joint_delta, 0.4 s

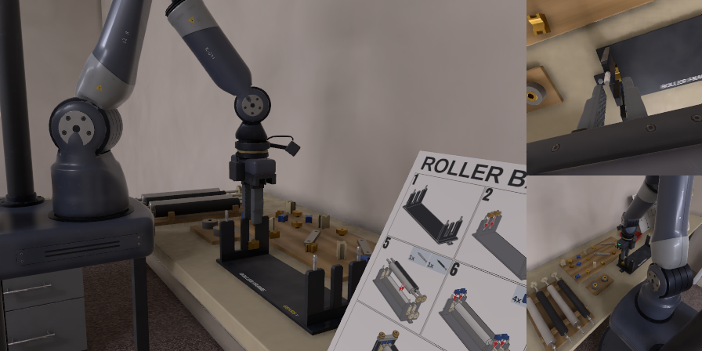R joints 28 29 115 0 36 -27, 345 -152 92, 0 0 -100, -1 -100 0, 24. Torso joints 496. Base. Camera -94 -979 337, 48 86 -17, 87 -49 0

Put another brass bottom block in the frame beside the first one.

R488486381498635433507 B500500500
